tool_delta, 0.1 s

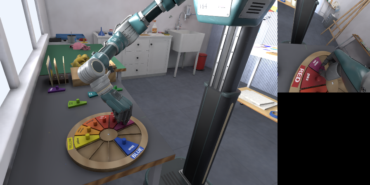R -41 392 508, 2 100 2, 95 -2 -32, 3, tips 16 34 124, 16 58 126, 7 45 63, -10 42 56, -22 42 51. Base. Camera 425, 3 46 89, 100 -6 0

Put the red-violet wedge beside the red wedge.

R500500499500500500502t500498500i500502500m500500500r500500500l500500500 B500500500
